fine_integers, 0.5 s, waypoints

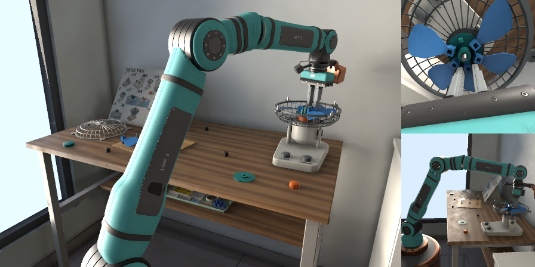R 658 -550 189, 1 2 -100, 76 65 2, 18. Base. Camera -497 -293 441, 94 14 -32, 14 -99 0
65751,-55030,18875,13203,28441,313,1824,0,0,0

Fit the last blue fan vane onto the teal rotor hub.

65507,-50916,24271,11073,29289,207,1824,15,11,-1
